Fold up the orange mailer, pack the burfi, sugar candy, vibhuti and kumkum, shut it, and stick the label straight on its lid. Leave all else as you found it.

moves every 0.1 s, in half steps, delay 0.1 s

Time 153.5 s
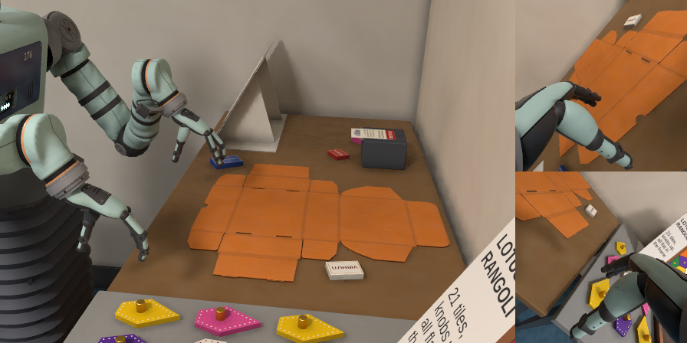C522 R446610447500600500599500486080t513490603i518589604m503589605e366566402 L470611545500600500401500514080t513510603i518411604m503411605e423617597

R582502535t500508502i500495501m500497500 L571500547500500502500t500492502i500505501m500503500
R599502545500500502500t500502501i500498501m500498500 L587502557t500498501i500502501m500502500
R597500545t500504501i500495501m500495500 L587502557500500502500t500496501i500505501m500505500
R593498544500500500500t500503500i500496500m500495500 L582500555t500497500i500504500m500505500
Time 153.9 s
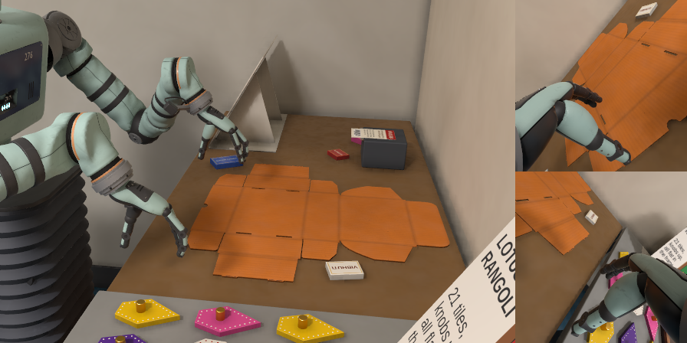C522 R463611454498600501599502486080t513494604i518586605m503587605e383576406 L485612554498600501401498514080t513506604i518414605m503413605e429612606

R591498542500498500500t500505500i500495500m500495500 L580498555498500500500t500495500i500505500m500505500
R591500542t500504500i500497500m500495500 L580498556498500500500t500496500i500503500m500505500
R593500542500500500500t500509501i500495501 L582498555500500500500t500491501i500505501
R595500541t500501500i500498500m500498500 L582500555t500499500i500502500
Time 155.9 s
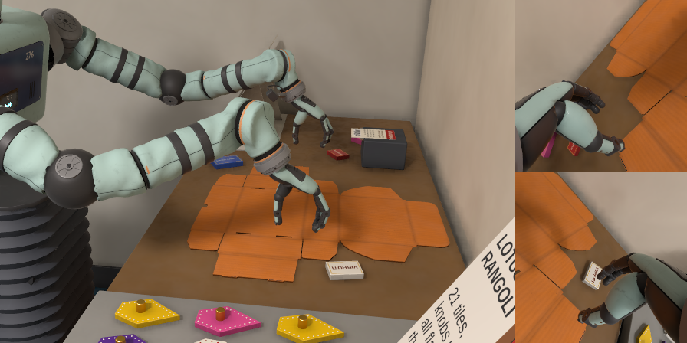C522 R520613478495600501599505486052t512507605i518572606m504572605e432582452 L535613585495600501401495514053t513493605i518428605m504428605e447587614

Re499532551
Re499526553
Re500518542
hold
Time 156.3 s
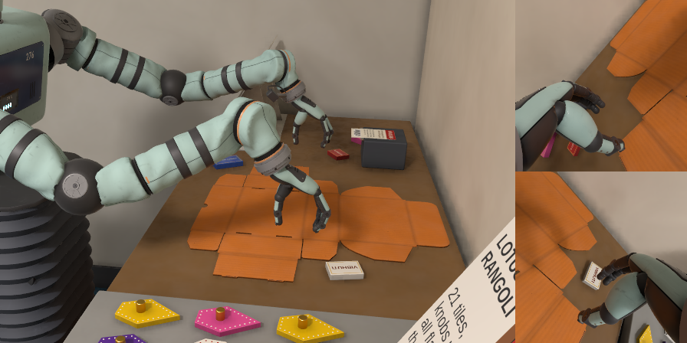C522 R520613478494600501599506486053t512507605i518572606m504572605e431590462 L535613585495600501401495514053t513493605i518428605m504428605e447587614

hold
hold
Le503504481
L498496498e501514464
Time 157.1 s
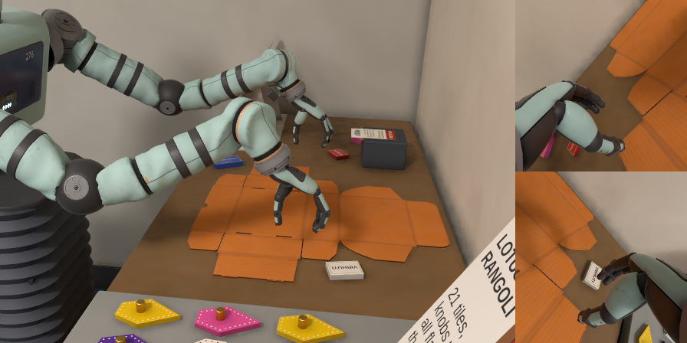C522 R520613478495600501599505486053t512507605i518572606m504572605e431591465 L535613585495600500401495514053t513493605i518428605m504428605e447591605

hold
L496496501
hold
hold
R496526499500500502500 L498526498501500504500
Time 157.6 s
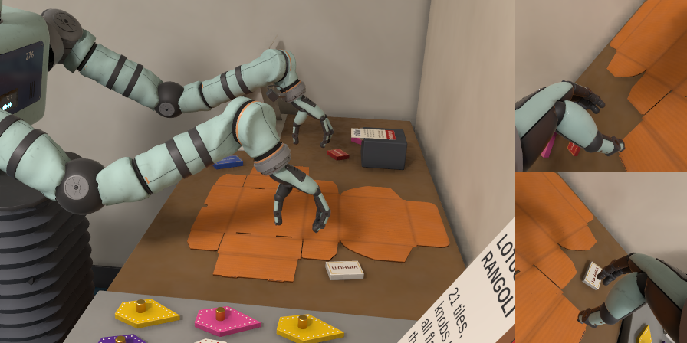C522 R520613478495600501599505486053t512507605i518572606m504572605e431591465 L535613585495600501401495514053t513493605i518428605m504428605e447592603

R498556500501500506500 L498556498501500506500
R500568500501500508500 L500566500501500506500
R498564500501500506500 L500564500501500506500
R496552501 L498554498
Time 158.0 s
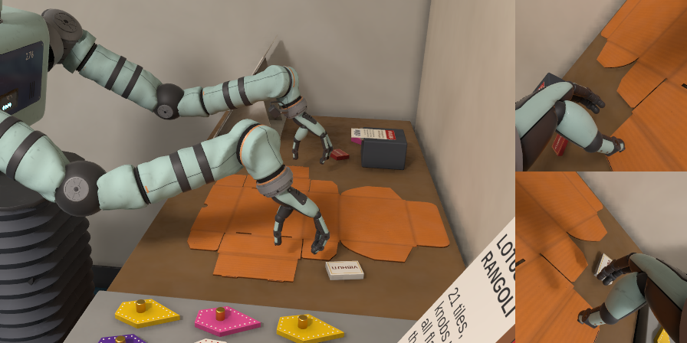C522 R520625478490599501599510486053t512506605i518572606m504572605e430592465 L535626585490600501401490514053t513493605i518428605m504428605e446593603

R494540501 L494538497
R487522508 L485518494
R480508513 L475506491
R478508517 L474506489
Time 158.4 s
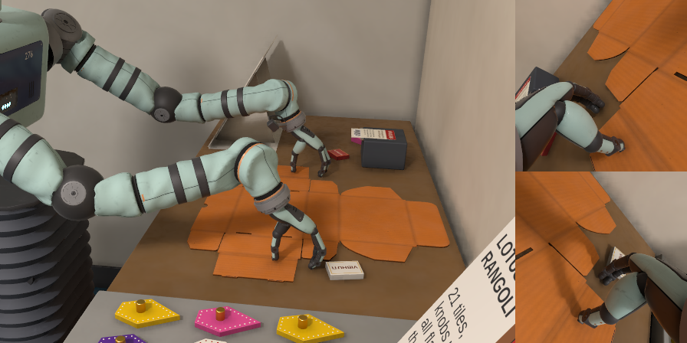C522 R519632479491600501599509486054t512506605i517575605m504572605e428594466 L534632584490600501401490514054t513493605i517426605m503427605e444596602

R476506517i501496500 L476506487i500502501
R476506517i501494500 L474506487501500504500m500501501
R478506515i502493500e494510497 L472506490i501504501
R485506510m500499501 Lm500501501
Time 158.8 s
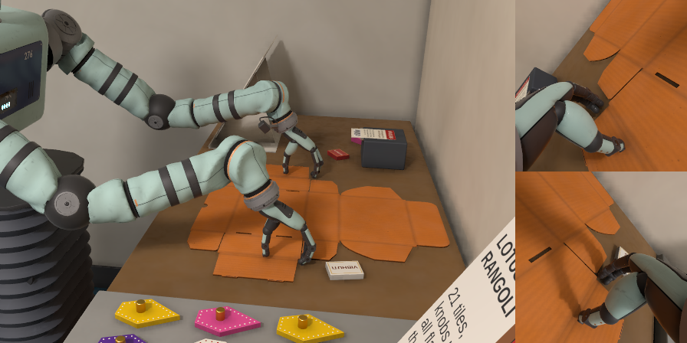C522 R515632483492600501599508486054t512506605i517575605m503573605e425599466 L529632582491600501401491514055t513494605i517424605m503427605e441601603

Ri501494501 L492508497i501507500
R496506503m500498501
Ri500497500m500497501 Li501506500m501503501
hold
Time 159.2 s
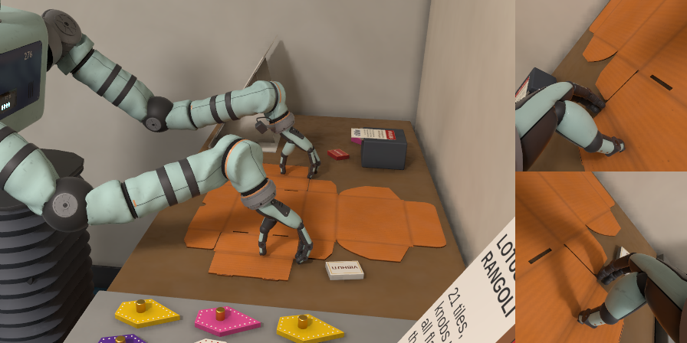C522 R514632483491600501599509486053t512506605i518571606m503574605e425600466 L528632582491600502401491514053t513494605i518429605m503426605e440602603

hold
Ri500499500m501497501
R493506495i499500500m501496501 L491508493i500501500
R492508485501496504500i499501500 L479508483501498504500m501504501
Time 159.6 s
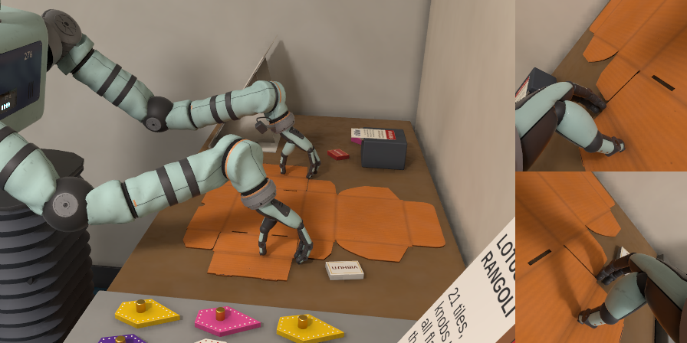C522 R514632483491600501599509486052t512506605i518569605m503574605e425600466 L528632582491600502401491514052t513494605i518431606m503426605e440602603

R490508475501494504500i500502500 L468508476501494504500i499500500
R492506471501492504500i500503500 L462508475499492504500i500499499m501504500
R494506473501490504500 L457508478499490504500i500499500m501504500
R495506478503488504500i500502500 L447508483501488506500i500499500
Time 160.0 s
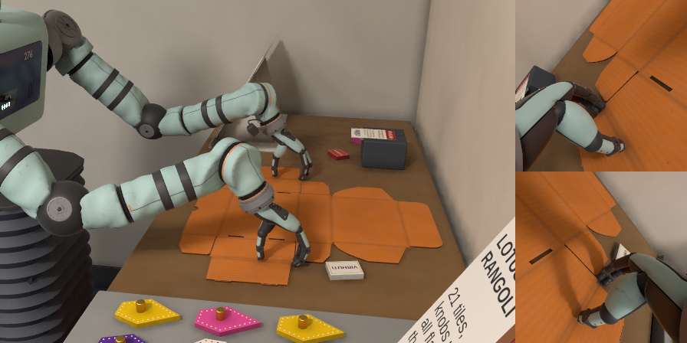C522 R513632479491600500599509492051t512506605i518571605m504569605e423600463 L521632578492600501401492509052t513494605i517430605m503428605e436606601

R493506481501486504500i500502500 L441506484501486506500i501499500
R487506482498486502500m499502500 L439506484501486504500
R479506483500488502500m499503500 L437506484501488504500e464528499
R469506482501490504500 L435506483499490506500i501499501m500502501e465524509
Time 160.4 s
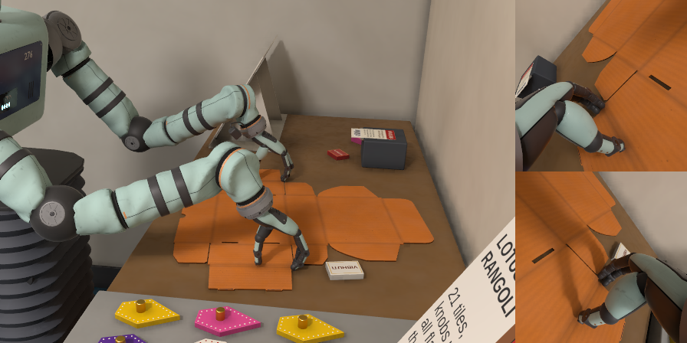C522 R511632476491600500600509502053t512506605i518574605m504570605e422601459 L510632574492600500400492498052t513494605i517429605m504429605e427614598

R453506484501494504500i500498501m499502501 L431506485499494506500m500501501e464522517
R436506491i500497501 L426506490e458526516
R425506494i500496501 L421508495e454526514
R417508495i500496500m500498500 L419508497e452522521
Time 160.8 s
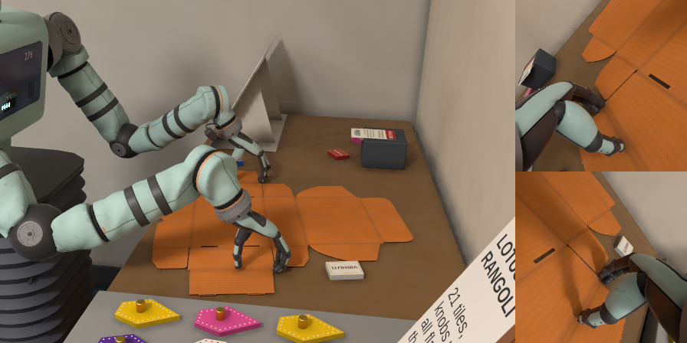C522 R501632473492600500600508506055t512506605i517574606m503575605e415607455 L495632572491600499401491494054t513494605i518426606m504428605e419620601

R413508496499502506500i500496500m500496500 L423508499501502506500i500502500e452520517
R411508498499506506500 L431508499501506506500i500503500m499503501
R411508500501510506500m500496501 L445508499501510506500
R411506500501514506500i501495500m500496501 L460508502501516506500i500503500m499504500
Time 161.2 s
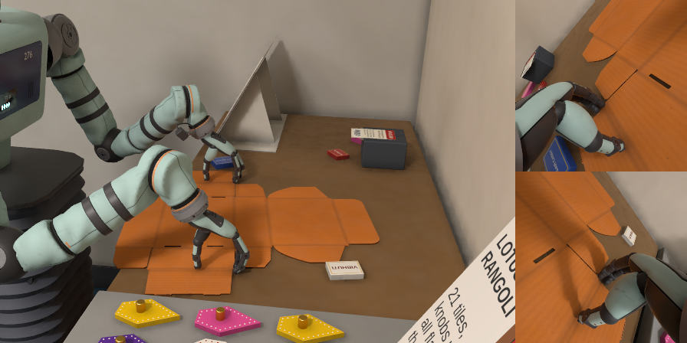C522 R482632473492600500600508502055t512506605i517574605m503573605e401616452 L480632571491600500400491497054t513494605i518427606m504427605e408624605

R416506504499516506500 L472508502499518506500
R422508507499518506500i501496500 L482508502499518504500
R438506507501514506500m501496500 L490508503501516504500
R456506504501510506500i500499500 L492508501501510506500i501504500
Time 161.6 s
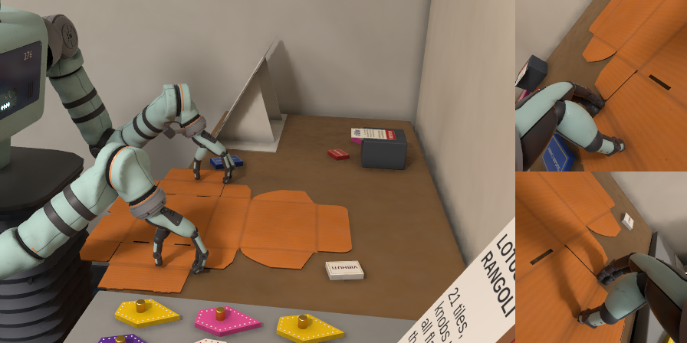C522 R466632474492600501599508490052t512506605i518570605m503573605e387623454 L475632572492600501401491510054t513494605i517426605m503428605e404625608

R474506502 L494508501501506506500
R488506502501502504500 Li501505500
R496500499i500498500 L498500502i501505500m501503501
R499484492 L501486506i501506500
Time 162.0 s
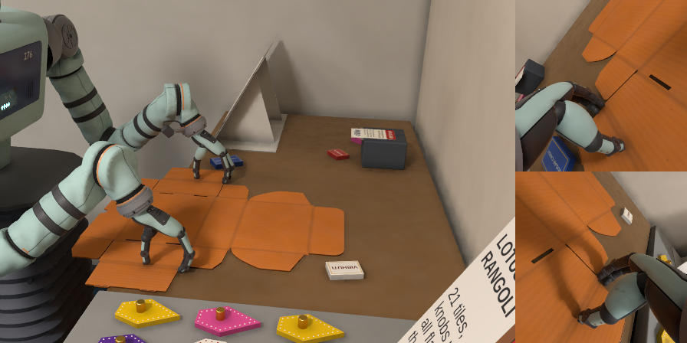C522 R462632474491600502599509487052t512506605i518572605m504571605e383625456 L475632572491600502401491514053t513494605i518427605m503428605e404625609

R495466480 L500466518
R483448468i499500500m500502500e518492496 L493448535i500499500m500499499
R477450467i500501500 L489450538500500500500i499497500m500498499
R485472482i500502500 L491472521
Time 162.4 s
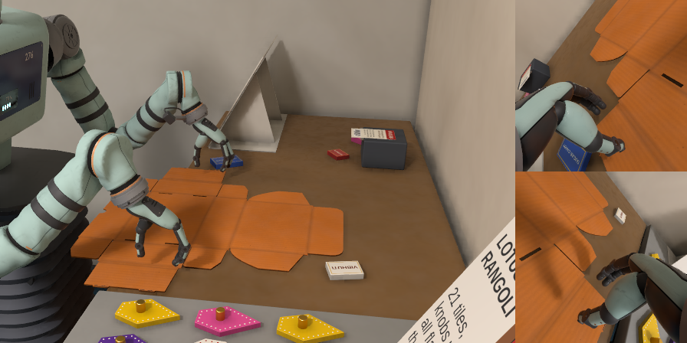C522 R460624469490600502599510487051t512506605i518570605m504570605e385624456 L475625577489599501402489514050t513494605i518431605m504430605e406625608

Rm500501500 Lm500498500
Li500499500
hold
hold
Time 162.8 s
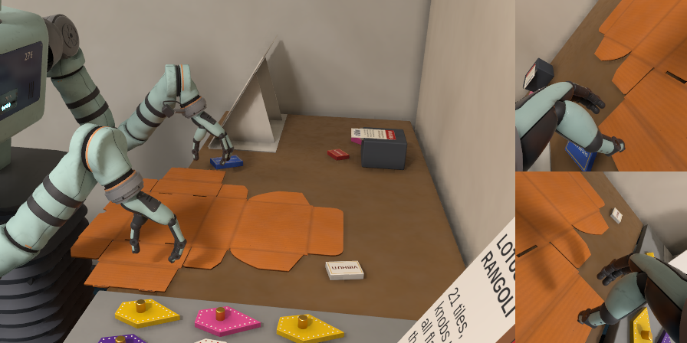C522 R459623468490599502599510487052t512506605i518572605m504571605e386624456 L474623579489599502402489514052t513494605i518429605m504428605e407624608

hold
R496496501 L496496501
hold
R498496498 L498496500
hold
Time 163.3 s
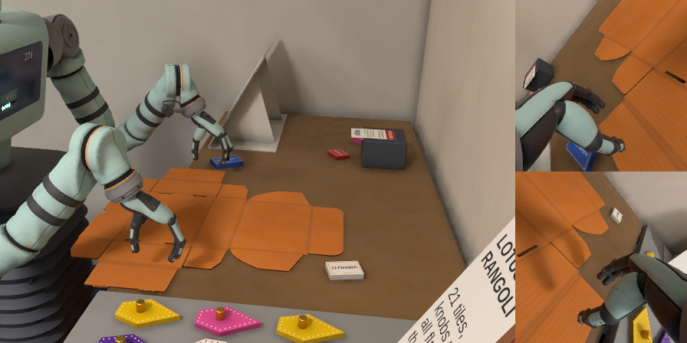C522 R458622468490599502599510487052t512506605i518572605m504571605e386624456 L474623579489599502402489514053t513494605i518428605m504428605e407624607

hold
hold
B492500500
B478501499
B463503499
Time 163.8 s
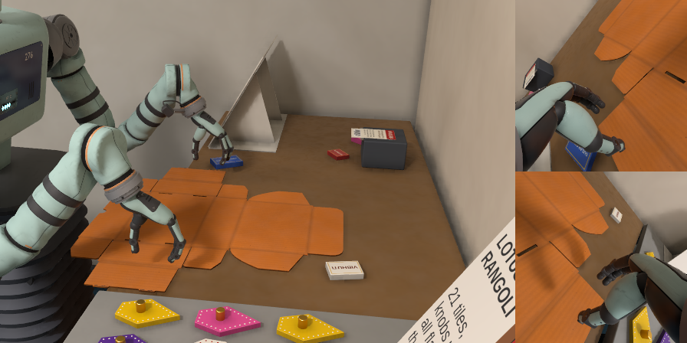C522 R458623467489599502599511487052t512506605i518572605m504571605e385624456 L474623579489599502402489514053t513494605i518428605m504428605e406624607

B453504499
B448504499
B449503499
B456503499
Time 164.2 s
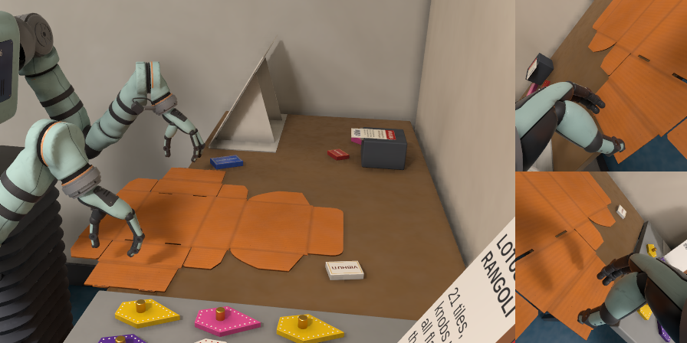C522 R437622472490600502599510486053t512506605i518572605m504571605e365624460 L453622583490599502402489514053t513494605i518428605m504428605e387624611

B469502499
R506502499 B485501500
hold
hold
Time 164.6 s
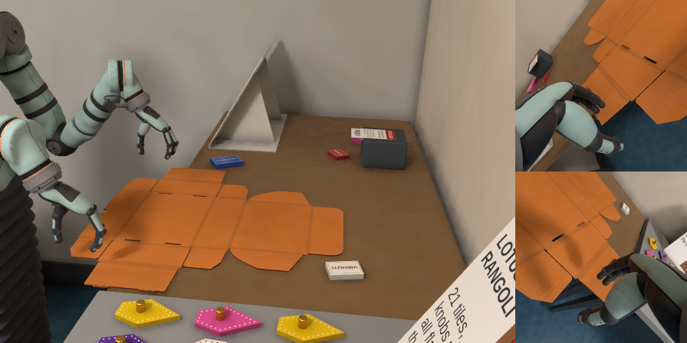C522 R423622474490600502599510486053t512506605i518572605m504571605e352624463 L439622586490599502402490514053t513494605i518428605m504428605e374624614

hold
hold
hold
hold
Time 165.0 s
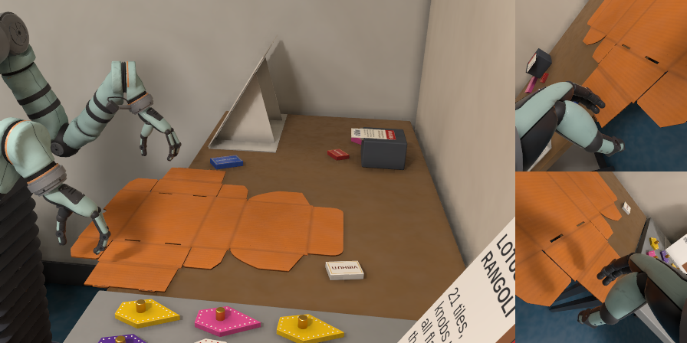C522 R425623474490599502599510486053t512506605i518572605m504571605e352624463 L441623585489599502402489514053t513494605i518428605m504428605e374624614

hold
hold
hold
R501506496500498484500 L502506500498502486500
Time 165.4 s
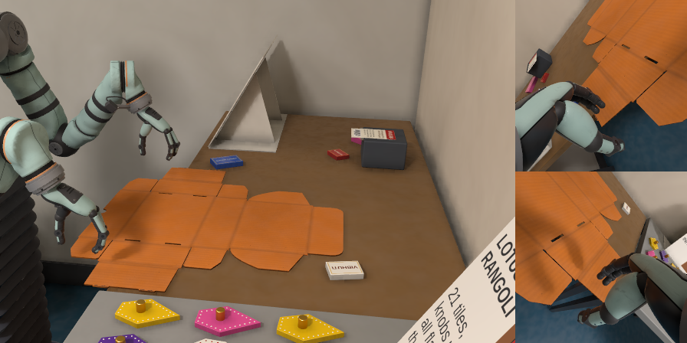C522 R425622474490599502599510486053t512506605i518572605m504571605e352624463 L441623585489599502402489514053t513494605i518428605m504428605e374624614

R507516491497498468500m500501500 L506514499494502473500
R508520489496496460500 L508514501493504469500
R507520489496494460500 L510516501493504467500
R507520491496496460500 L510518499493504467500
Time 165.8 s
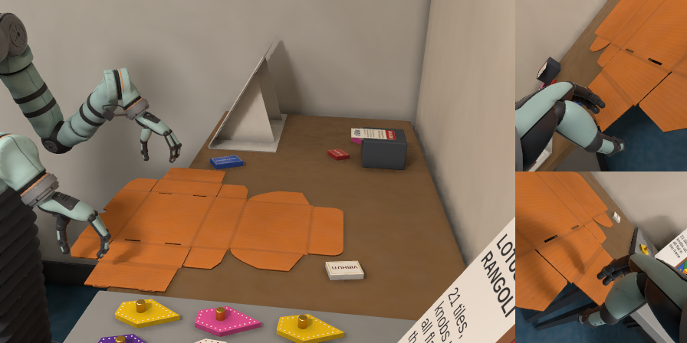C522 R427626472508600500599492488053t512506605i518572605m504572605e341624456 L443625585504600499401504516053t513494605i518428605m504428605e367625622

R507524493496496460500 L508518499493504467500i500499500
R507524495496496460500 L508518501493504467500
R506524497496496460500 L506518499493504467500
R506524499496496458500 L504518499493504467500
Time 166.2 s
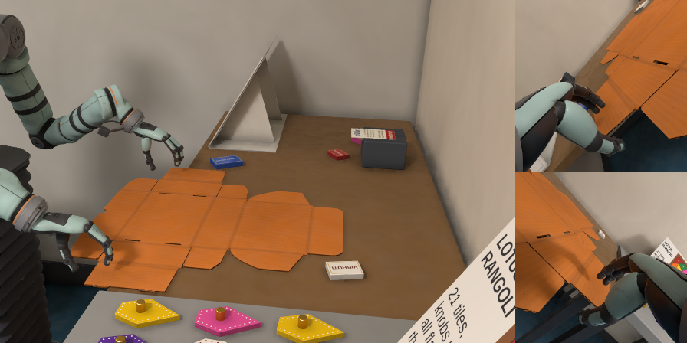C522 R430631470536593498593464491053t512506605i518572605m504572605e326624453 L446630585528596494406529518053t513494605i518428605m504428605e356625630

R506524499497496462500t500501500i500497500m500497500 L504518499493504467500m500499500
R510514501499496476500t500503500i500496500m500496500 L504520499493504467500
R516506502t500506500i500495500m500495500 L504518497493504469500t500499499i500504500m500503500
R520502501500500498500t500509500i500495500m500495500 L510512497495504480500t500497499i500505500m500505500
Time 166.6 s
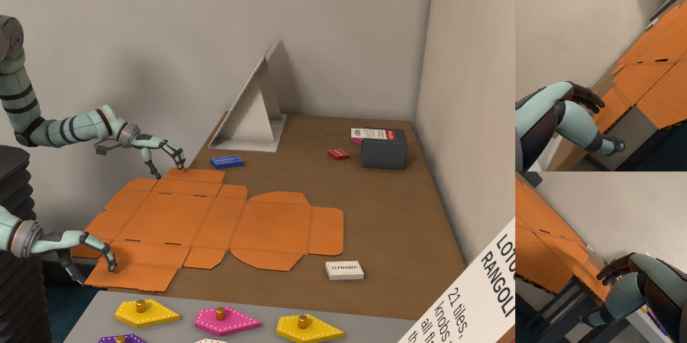C522 R432635470558581497581442495050t512507605i518570605m504570605e317624456 L448634584550586489416551518053t513494605i518427605m504427605e345624632

R518500499t500504500i500495500m500495500 L516504496t500495500i500505500m500505500
R512498500t500503500i500495500m500495500 L520500495t500495500i500505500m500505500
R502494500t500504500i500495500m500495500 L520498495t500495500i500505500m500505500
R493484497i500495500m500495500 L512496496t500496500i500505500m500505500
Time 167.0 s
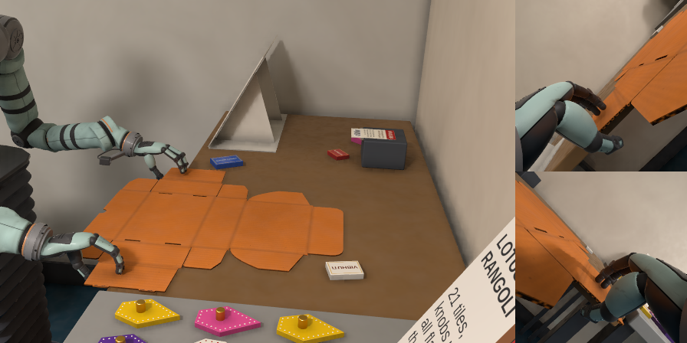C522 R437636470559581497581441495037t513514605i518564605m504564605e321625457 L451636583557581486421559519044t513489604i518433605m504433605e345625631

R490472497t500505500i500495500m500501500 L500494500t500496500i500505500m500505500
R488464500t500505500i500495500 L494484503t500496500i500505500m500505500
R490464499t500506500i500495500 L491472505t499496500i500504500m500505500
R494464499t500506500i500495500 L491466505t499496500i500504500m500505500
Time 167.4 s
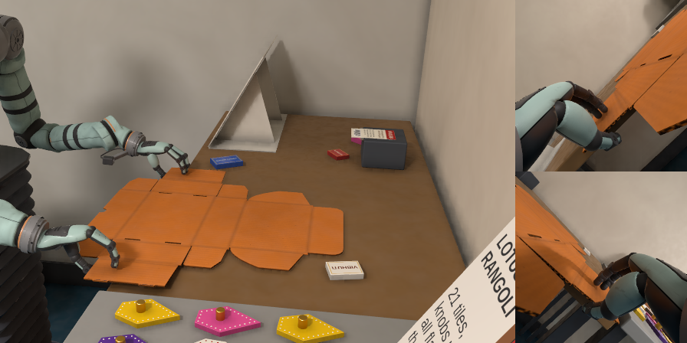C522 R435631470559581497581441495029t513518605i518558605m504562605e320624455 L453634583557581486421559519033t513485604i518439605m504439605e347625631

R496464501t500506500i500495500 L492464503t500496500i500504500m500505500
R498464502t500506500i500495500 L494464501t500496500i500504500m500505500
R500464500t500506500i500495500e516496486 L494464501t500495500i500504500m500505500
R502464500t500501499i500494500e518494485 L498464500t500495500i500504500m500505500
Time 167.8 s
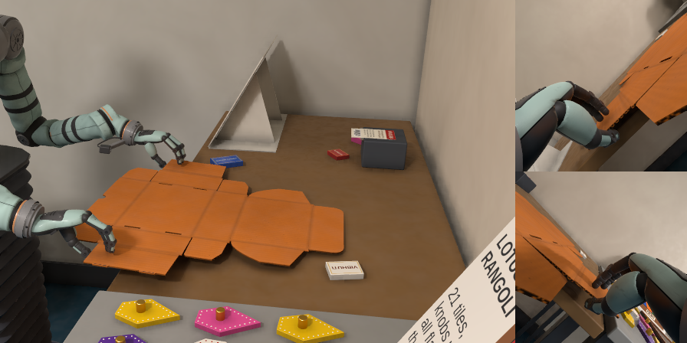C522 R434624470559581497581441495020t513525605i518552606m504564605e322624453 L451627584557581486421559519023t513480605i518444605m504445605e347624632

R502464500t501509497i500494498m500497499 L500464500t500495500i500504500m500505500
R506464499t503524490i499486493m500492498 L502464500t500495500i500505500m500505500
R508466499t505536481i498479488m500487496 L502464500t500495500i500505500m500505500
R508474499501500504500t505534480i498477487m500489496 L506464499t500495500i500505500m500505500
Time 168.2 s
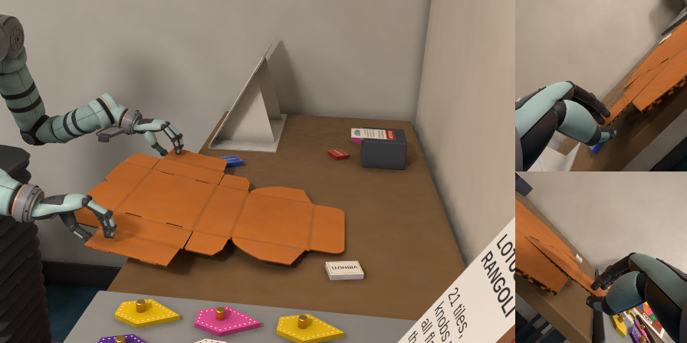C522 R435616470559581497581441495011t513530604i518548605m504560604e326623451 L451620584557581486421559519012t513475605i518449605m504451605e351624633

R506482499501500508500t504527484i498474485m500492497 L508468499t500495500i500505500m500505500
R506486499500500512500i497473485 L508474499503500504500i500505500m500501500
R504486499500500512500m500493498 L506480499503500508500t500493498i500505499m500503499
R502490500499500508500t506528483 L506484499501500510500t502478490i499513493m500508495
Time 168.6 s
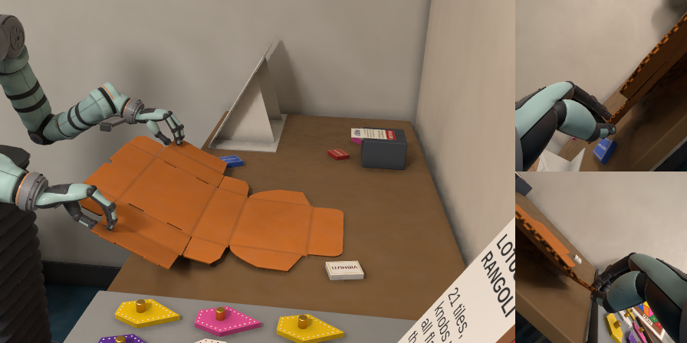C522 R437612470555584497583445495001t512536602i518548605m504553602e332622449 L453614583556582486421558519004t513471605i518454606m504455606e356623633

L504488499501500510500t505466480i498521487m501513492
R498498500501500504500 Lt505463477i498523485m501514491
L498494500i498522487
hold
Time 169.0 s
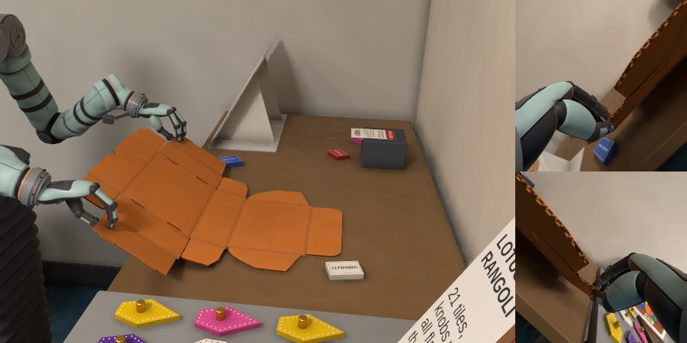C522 R438612470552585497585448495000t512536602i518547605m504551602e334621448 L454612583551585487417553520000t513468604i518457604m502456605e361622633

Lt505465478m501514492
R496498501
R484494502500500498500 L486496500500500500500
R472492504499500494500 L472492502500500498500
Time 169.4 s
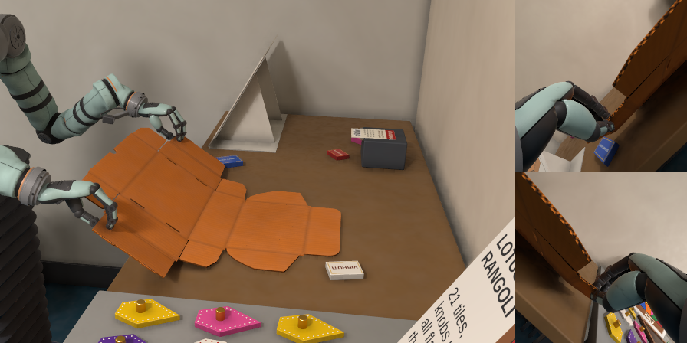C522 R437612469552586497585448495000t512536602i518547605m504550602e334621448 L454612583552585487418553520000t513468604i518457604m504456605e361622633

R472492504t506530482i498472484m500495498 L472492504500500498500
R484492502 L482492503
R516488498499500508500 L514486498501500508500
R546482493500500514500 L544478494504500516500
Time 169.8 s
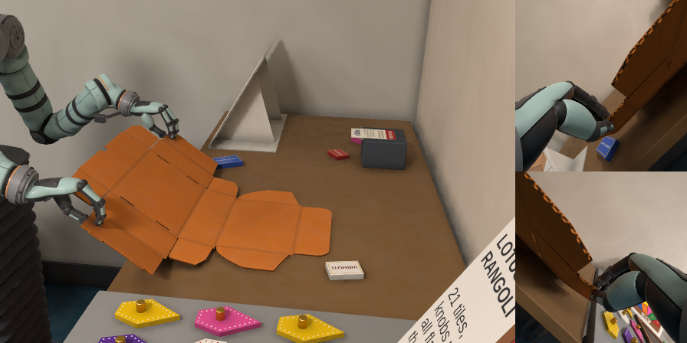C522 R433610470554584497584446495000t512536603i518546605m504550602e329622449 L449610584554583487419555519000t513467603i518457604m504456605e356623634

R553478492501500524500 L551476493505500523500
R546476493502500530500 L546474493506500529500
R538474495501500532500 L540472494509500533500
R536474495501500532500 L538474495509500533500
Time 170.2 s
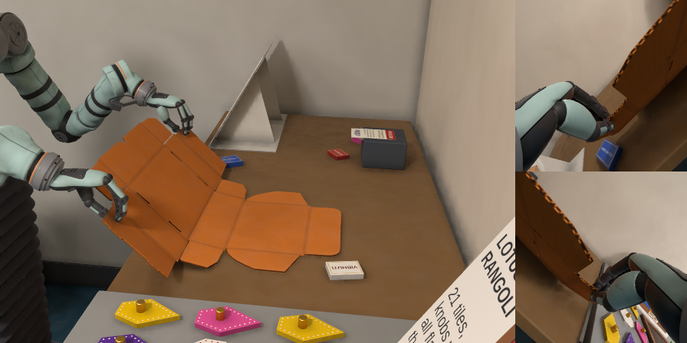C522 R443607469540592498591460494000t512536603i517545605m504549602e348618447 L459606582540591490411541521000t513468604i517458604m504457605e375619630

R540478494501500532500 L540478494507500533500
R544484494501500534500 L544482494507500533500
R544488494501500534500t507532480m500498499 L546486493509500533500
R544490494501500532500 L544490494509500533500
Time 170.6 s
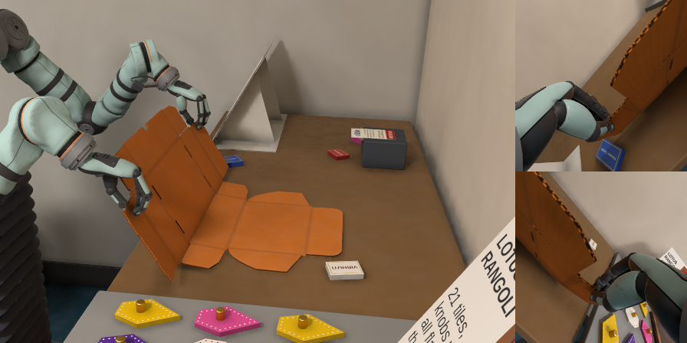C522 R451603467516599499598484494000t512535603i517545605m504548601e368610448 L468602581516599495404517523000t513468604i517458604m504457605e394611623

R544492494501500532500 L544492494508500531500
R542494494501500532500 L544496494508500531500
R544498494501500532500 L546500493508498531500
R548506493502500530500 L549508493508498529500i498519489
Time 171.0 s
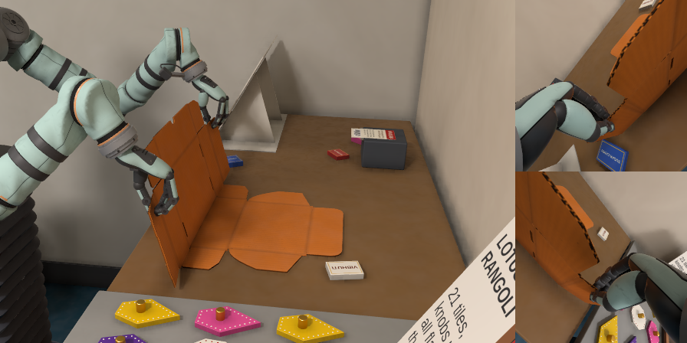C522 R460602466491600500599509494000t512535603i517544604m504548601e383598451 L477601580492600502403492524000t513468604i517459604m504458604e408599616

R563518491501500522500 L563520491505500521500
R577532489500500512500 L579536489502500512500
R581552488499500506500 L583556488503500508500i498519487m500510494
R575566489499500504500t507533478i498478487m500498500 L574570491503500506500
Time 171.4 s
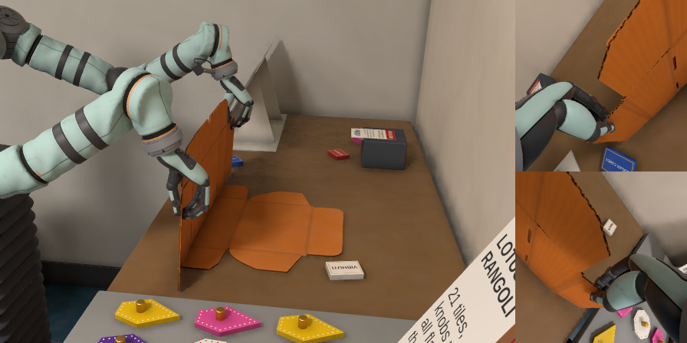C522 R473602464474597502596526494000t511536603i517543604m504548601e396583457 L490601578475597505406475523000t513469604i518460603m504460603e418583607

R545552492498500502500 L544556498
L512532502
Rt507528482i497474485m500494497 L496500501501500494500
L490494501i498522487m500513492
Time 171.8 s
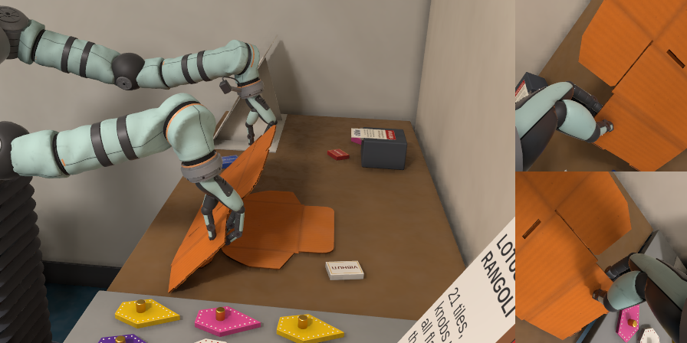C522 R484612463470595502595530494000t510539601i518546605m504551603e402575462 L501612576471595506407470522000t512467603i518458604m504457605e422574601

hold
Lt506467480i498522486
hold
R500506498 L500508502
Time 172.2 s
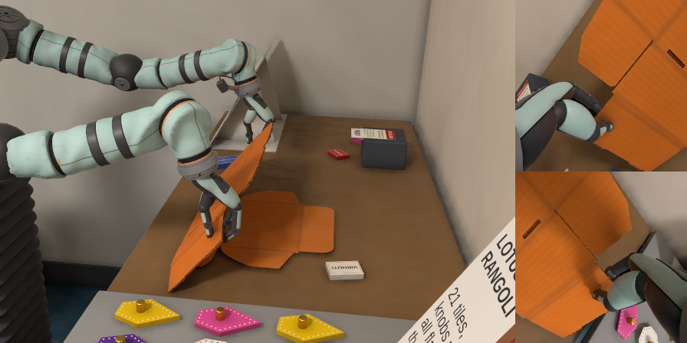C522 R483611463471596502596529494000t510539601i518546605m503551603e401576462 L500611576472596506407472522000t512467603i517458604m504457605e422575601

R504516497499498496500 L502520502499500496500
R494512499499498494500 L492514501
R464494503499500496500 L466488505
R436480507 L445470508500500498500t505467480i498523485m501514491
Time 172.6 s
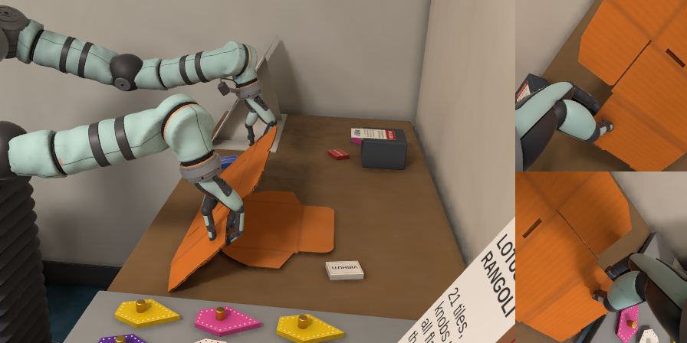C522 R484612463472596501596528494000t510539601i518546605m503551603e401576462 L501612576474596506406473522000t512467603i517457604m504457605e422576601

R423470509501500494500t507527483i497474484m501493496 L435464509499500494500
R421468509501498490500 L431464512499500492500
R424474509500498484500 L427470512499500490500
R432484508499500476500 L431480512496500484500
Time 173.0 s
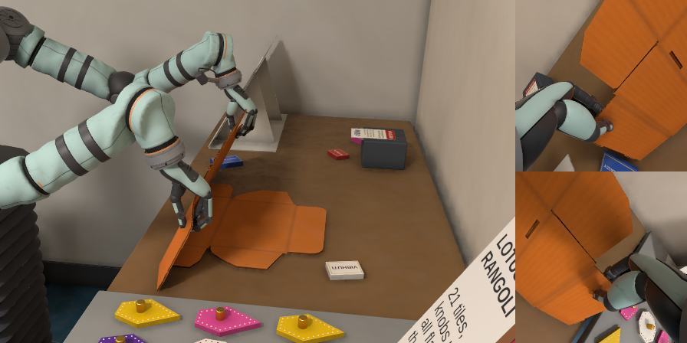C522 R470607465477597501597523494000t510539601i518546605m504551602e392591455 L488605578478597505405477523000t512467603i517458604m503458604e416589609

R440492507500500470500 L441490510493500477500
R444498506499500466500 L449496509492500471500
R446504506497500464500 L451500509493500469500
R448508505499498462500 L451504509493500467500
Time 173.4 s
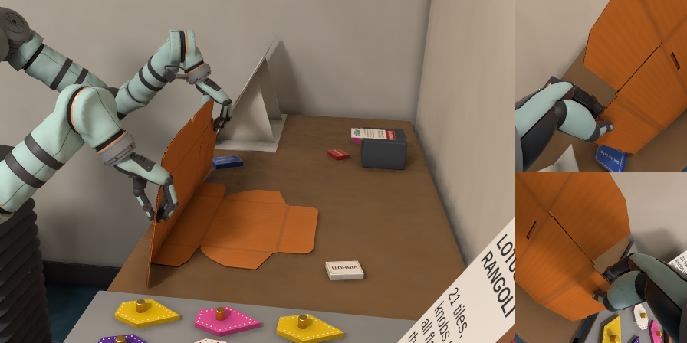C522 R458605467500600500600500493000t510539602i518546605m504550602e377604450 L476603580495600501403495523000t513467603i517458604m503458604e406601616

R448516505499498462500 L451510509491500467500
R452524505497500464500 L453516509491500467500
R464532503497500464500t508529481i497474485m499495499 L459524508491500467500
R474540502499498464500 L464528505493500467500
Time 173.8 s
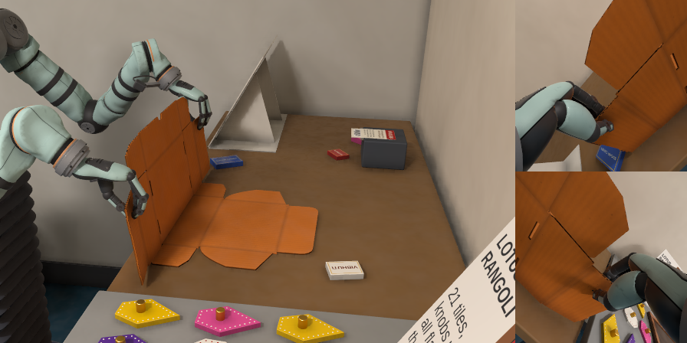C522 R447605468530596498595470494000t510539601i518547605m504550602e358614447 L466603581521598495405522523000t513467603i517458604m503458603e391612624

R480548501499498464500 L472534504493500469500t506466478i498521487m501511494
R482562501498498470500 L480540503492500469500
R486578500497498482500 L486546502493500467500
R492578499499500490500t504514492i498482493m501495498 L490556499494500473500
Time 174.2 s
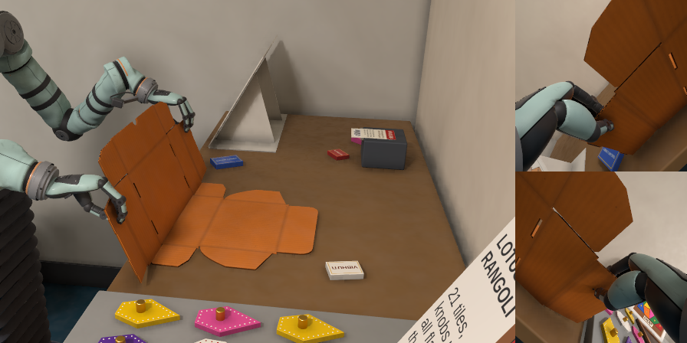C522 R441610469555583497583445495000t510543600i519550606m503553604e337621449 L458606583545589489413546520000t514467603i518458604m504459603e372620630

R494544501t499503499i500496499m501500500 L480554501495502480500
R488526502t498502498i500498499m500503500 L474548502t502478490i499512494m500507496
R484532502t498502498i499498499m499503501 L480528499t500498500i500501500m500501500
R484542502t499504498i499497499m499501500 L488522500t500501500i500499500m501500500
